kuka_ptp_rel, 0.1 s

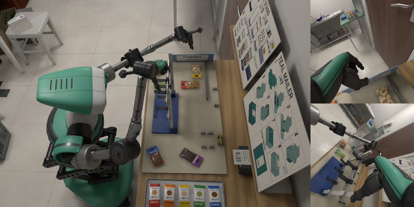R joints 134 11 -52 71 101 -95 -20, 489 62 1191, 27 3 -96, 3 100 4, 96, tips 16 -12 123, 24 106 124, 6 106 125, -10 40 66, -21 39 59. L joints 90 48 -31 73 17 -109 83, 652 525 957, 30 1 -95, 0 -100 -1, 15, tips 15 -25 124, 15 -68 125, 6 -43 75, -10 -41 66, -21 -39 60. Torso joints 102. Base. Camera 570 -688 2079, -9 57 -82, 100 5 -7

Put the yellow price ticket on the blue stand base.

R: PTP_REL {A1 0.70, A2 -0.81, A3 -0.24, A4 -3.57, A5 -0.29, A6 -0.43, A7 0.71}
R: GRIP(94.9)
R: SET_thumb({thumb_x -0.9, thumb_y 8.2, thumb_z 0.7})
R: SET_index({index_x 0.7, index_y -8.3, index_z 0.6})
R: SET_middle({middle_x -0.3, middle_y -3.8, middle_z -0.4})
L: PTP_REL {A1 0.01, A2 -0.02, A3 -0.01, A4 -0.06, A5 -0.01, A6 0.04, A7 -0.01}
L: GRIP(15.4)
